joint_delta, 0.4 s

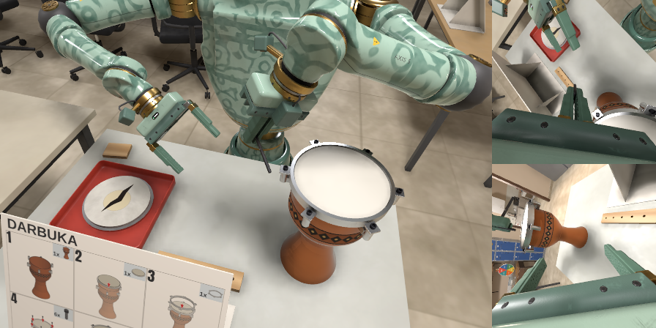R joints 81 61 -85 126 98 -35 -131, 448 -85 265, 26 80 -54, 41 -60 -69, 110. L joints 100 30 -72 99 134 -104 -42, 481 43 368, 1 -39 -92, -56 76 -32, 4. Torso joints 296. Base. Camera 895 109 732, -68 -12 -72, -23 97 5

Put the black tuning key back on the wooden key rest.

R695480530345941139643500 L354447612641333643309496
